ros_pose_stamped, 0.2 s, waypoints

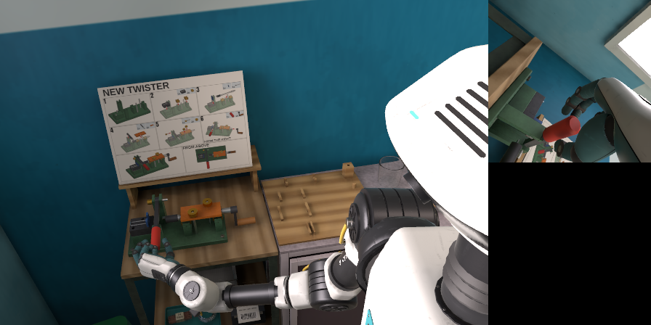R 497 -512 103, 21 -98 0, 98 21 -1, 35, tips 14 21 124, 24 71 125, 6 71 125, -10 42 58, -22 41 52. Base. Camera 172 233 911, 7 -81 -59, -100 -4 -7
pose: {position: {x: 0.4975, y: -0.5121, z: 0.1025}, orientation: {x: 0.441, y: 0.552, z: -0.445, w: 0.550}}
gripper: {position: 0.0347}
thumb: {thumb_x: 0.0138, thumb_y: 0.0209, thumb_z: 0.1244}
index: {index_x: 0.0236, index_y: 0.0705, index_z: 0.1254}
middle: {middle_x: 0.0059, middle_y: 0.0706, middle_z: 0.1252}
ring: {ring_x: -0.0104, ring_y: 0.0417, ring_z: 0.0578}
little: {little_x: -0.0221, little_y: 0.0408, little_z: 0.0522}
base: {forward: 0.0000, left: 0.0000, turn_left: 0.000}

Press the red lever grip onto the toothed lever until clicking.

pose: {position: {x: 0.4969, y: -0.5111, z: 0.1035}, orientation: {x: 0.445, y: 0.549, z: -0.450, w: 0.547}}
gripper: {position: 0.0375}
thumb: {thumb_x: 0.0146, thumb_y: 0.0205, thumb_z: 0.1244}
index: {index_x: 0.0235, index_y: 0.0736, index_z: 0.1253}
middle: {middle_x: 0.0059, middle_y: 0.0741, middle_z: 0.1251}
ring: {ring_x: -0.0104, ring_y: 0.0407, ring_z: 0.0638}
little: {little_x: -0.0221, little_y: 0.0408, little_z: 0.0562}
base: {forward: 0.0000, left: 0.0001, turn_left: 0.001}
